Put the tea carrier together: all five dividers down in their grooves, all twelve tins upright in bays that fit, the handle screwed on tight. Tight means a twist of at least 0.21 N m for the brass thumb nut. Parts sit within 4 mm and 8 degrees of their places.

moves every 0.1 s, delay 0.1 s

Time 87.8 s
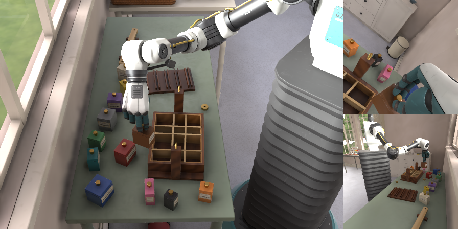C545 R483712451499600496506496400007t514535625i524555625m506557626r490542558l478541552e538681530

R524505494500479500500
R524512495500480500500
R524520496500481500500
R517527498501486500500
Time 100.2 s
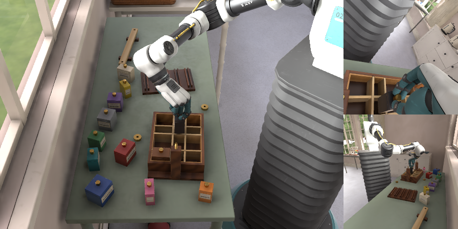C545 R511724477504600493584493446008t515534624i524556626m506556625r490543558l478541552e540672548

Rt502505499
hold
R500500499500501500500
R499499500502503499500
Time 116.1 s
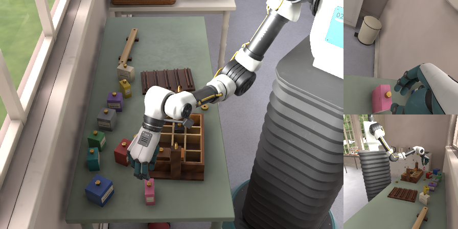C545 R487731421500600496453496412022t515528624i524565626m506565625r490540566l479539560e559699491

R503505497500499501500
hold
hold
hold
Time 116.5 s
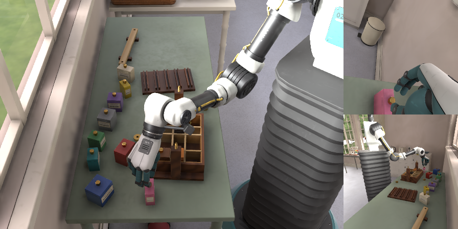C545 R488734417498600496457496410022t515528624i524565626m506565625r490540566l479539560e560699489

R501509499
R500516500t500505500i500494500m500495500
R501518500
R501514500t500505500i500494500m500495500
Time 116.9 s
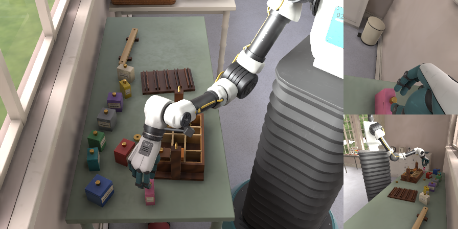C545 R488737417498600496457496410020t515529624i524564626m507564625r490540566l479539560e560699489

R502508500t500505500i500494500m500494500
Ri500494500m500495500
Rt499500500i500498500m500494500
Rt500504499i499497499m500498499
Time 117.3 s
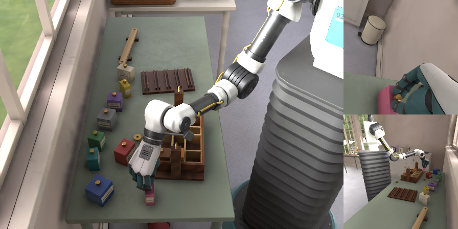C545 R488740417498600496457496410009t515534625i524557626m507558626r490540566l479539560e561699488

Rt501509497i499496498m499497498r500500498l500500498
R501502501t501509497m499499498r500500497
Rl501500497
R501495500t501507498m500497498r500500497
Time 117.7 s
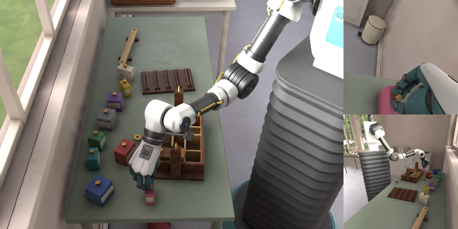C545 R488740417498600496457496410007t515535624i524556626m506557625r490540564l478539558e561699489

R501485500i498495498r500500497l501501498
R501471502500495500500l500500498
R501460506500489500500m500497499r500500497l500500498
R502457512500483500500l500500498
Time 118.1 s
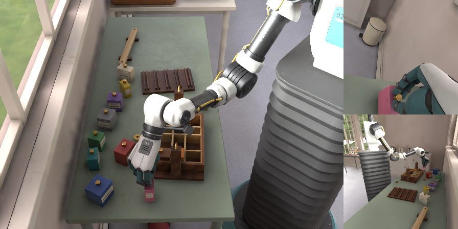C545 R488733418499600496460496408007t515535624i524556626m506557625r490540561l479540555e560699489

R503461518499480500500
R505468523499479500500r500501499l500501498
R506474527500478500500
R506479530500478500500
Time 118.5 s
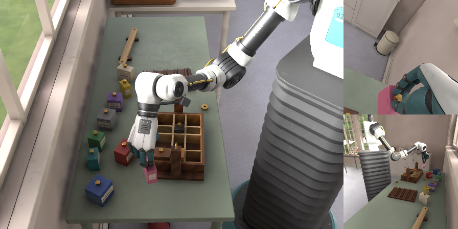C545 R488720424499600495482495402007t515535624i524556626m506557625r490540559l479540553e551695497

R506484532500478499500t500507498r499501499l500501499
R507489534500478499500
R507493535500478499500
R507496535500479500500
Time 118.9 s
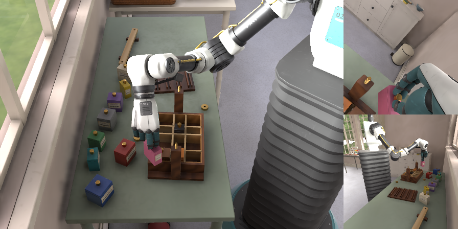C545 R491713438500600496515496401007t515535624i524556626m506557625r490542558l478541552e543690511

R506499535500479500500
R507500535500479499500
R506500535500478499500
R506500535500478499500
